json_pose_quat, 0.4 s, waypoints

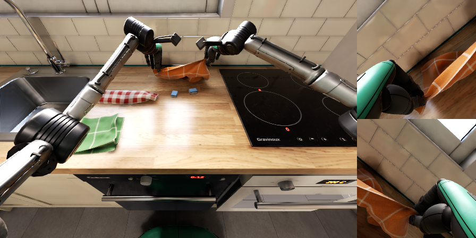R 726 -123 268, 40 8 -91, 90 16 40, 0, tips 13 40 125, 20 48 125, 3 47 125, -13 47 121, -28 49 109. L 720 87 243, 20 -1 -98, -98 7 -20, 0, tips 14 -38 126, 18 -51 126, 3 -48 126, -13 -47 122, -28 -49 110. Base. Head 0 39. Camera 145 0 523, 68 0 -73, 0 -100 0
{"right": {"position": [0.726, -0.123, 0.268], "rotation": [0.131, 0.629, 0.749, 0.160], "gripper": 0.000, "thumb": [0.013, 0.040, 0.125], "index": [0.020, 0.048, 0.125], "middle": [0.003, 0.047, 0.125], "ring": [-0.013, 0.047, 0.121], "little": [-0.028, 0.049, 0.109]}, "left": {"position": [0.720, 0.087, 0.243], "rotation": [0.071, -0.679, 0.727, -0.071], "gripper": 0.000, "thumb": [0.014, -0.038, 0.126], "index": [0.018, -0.051, 0.126], "middle": [0.003, -0.048, 0.126], "ring": [-0.013, -0.047, 0.122], "little": [-0.028, -0.049, 0.110]}, "base": [0.000, 0.000, 0.000], "head": [0.001, 0.680]}

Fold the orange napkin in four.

{"right": {"position": [0.726, -0.131, 0.292], "rotation": [0.119, 0.656, 0.733, 0.135], "thumb": [0.018, 0.066, 0.114], "index": [0.020, 0.036, 0.119], "middle": [0.005, 0.041, 0.122], "little": [-0.028, 0.050, 0.109]}, "left": {"position": [0.726, 0.091, 0.279], "rotation": [0.100, -0.664, 0.733, -0.106], "thumb": [0.018, -0.066, 0.114], "index": [0.019, -0.037, 0.120], "middle": [0.005, -0.040, 0.122], "ring": [-0.013, -0.048, 0.122], "little": [-0.028, -0.050, 0.110]}, "head": [0.003, 0.681]}
